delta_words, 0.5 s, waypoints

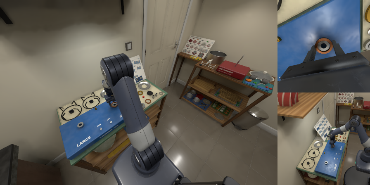R -208 629 491, 0 100 0, 81 0 58, 56. Base. Camera 729, 0 71 71, 100 0 0

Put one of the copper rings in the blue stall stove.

R down 12 close 11 B500500500
